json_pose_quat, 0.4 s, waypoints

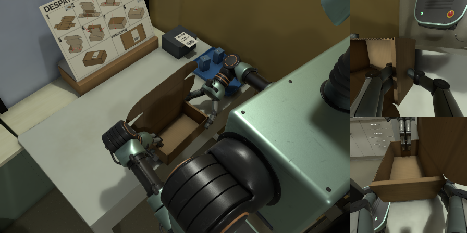R 461 -107 44, -13 87 -47, 99 15 0, 116, tips 0 -67 147, 12 66 147, -12 66 147. L 424 104 45, 8 -48 -87, -14 86 -49, 3, tips 0 4 140, 12 -16 147, -12 -15 147. Base. Camera -22 375 926, 47 -38 -80, -60 -80 3
{"right": {"position": [0.461, -0.107, 0.044], "rotation": [0.392, -0.558, -0.650, -0.336], "gripper": 0.116, "thumb": [0.000, -0.067, 0.147], "index": [0.012, 0.066, 0.147], "middle": [-0.012, 0.066, 0.147]}, "left": {"position": [0.424, 0.104, 0.045], "rotation": [0.020, -0.077, 0.965, -0.252], "gripper": 0.003, "thumb": [0.000, 0.004, 0.140], "index": [0.012, -0.016, 0.147], "middle": [-0.012, -0.015, 0.147]}, "base": [0.000, 0.000, 0.000]}

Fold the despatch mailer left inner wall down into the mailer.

{"right": {"position": [0.498, -0.112, 0.044], "rotation": [0.390, -0.560, -0.648, -0.338], "gripper": 0.101, "thumb": [0.000, -0.060, 0.148], "index": [0.012, 0.062, 0.149], "middle": [-0.012, 0.060, 0.148]}, "left": {"position": [0.467, 0.099, 0.046], "rotation": [0.019, -0.077, 0.965, -0.251], "gripper": 0.000, "thumb": [0.000, 0.005, 0.141], "index": [0.012, -0.010, 0.144], "middle": [-0.012, -0.010, 0.144]}}
